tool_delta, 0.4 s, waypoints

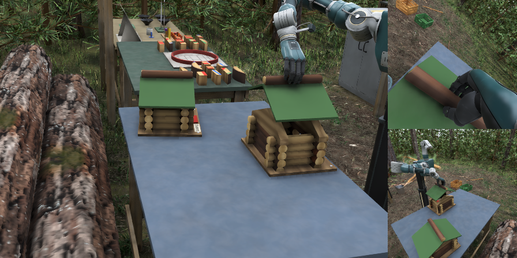R 387 473 1554, 0 100 -1, 23 -1 -97, 27, tips 15 26 124, 20 68 125, 4 68 125, -12 68 122, -27 65 109. Base. Camera 789, 2 41 91, 100 -4 0

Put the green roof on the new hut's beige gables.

R497502500500500500485t500537484i500479493m501488496r501493498l500500500 B490499501
